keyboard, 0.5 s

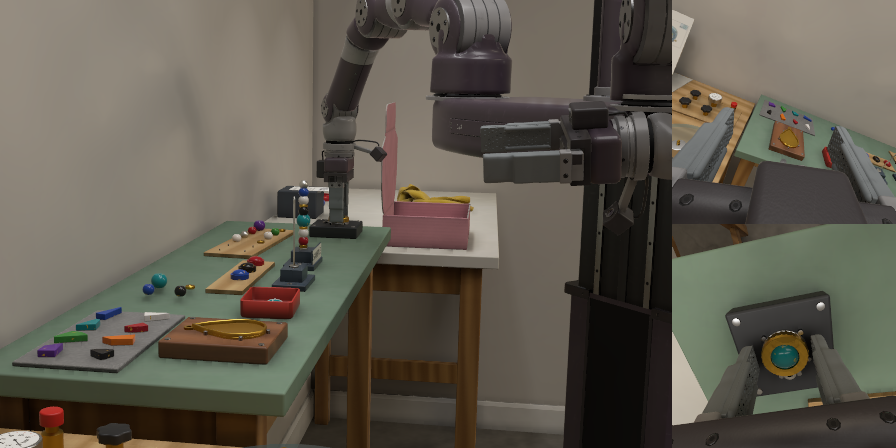R 10 302 1923, 0 100 0, -17 0 -99, 52. L 166 84 962, -99 7 13, 12 -21 97, 94. Base. Camera 1245, 0 17 99, 100 -1 0

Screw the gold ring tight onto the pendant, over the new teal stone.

R> q52 x40
